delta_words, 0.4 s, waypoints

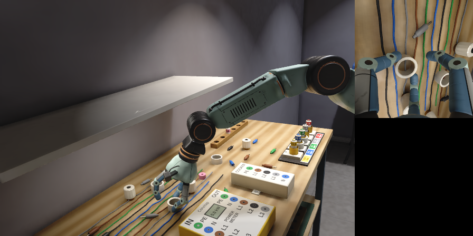R -65 481 708, -43 90 1, -43 -22 88, 54, tips 0 -35 147, 30 17 147, -30 18 147. Base. Camera 514, -3 30 95, 100 9 0

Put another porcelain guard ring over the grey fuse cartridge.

R close 33t500515495i482489493m518489493 B500500500
